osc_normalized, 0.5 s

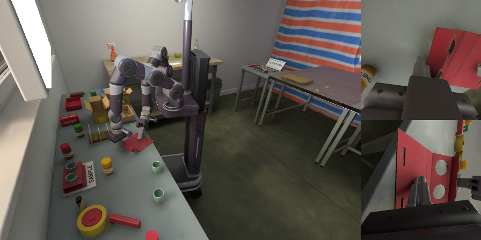R 284 202 18, 30 81 -51, 18 47 86, 0. L 398 306 37, 2 2 -100, -75 -66 -3, 0. Base. Camera 237 1204 775, -18 -83 -53, -98 20 2

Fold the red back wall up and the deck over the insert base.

[-0.016, -0.031, 0.079, 0.047, -0.007, 0.004, 0.89, 0.158, 0.111, 0.168, 0.044, -0.058, -0.016, 1.00, -0.003, -0.003, 0.000]
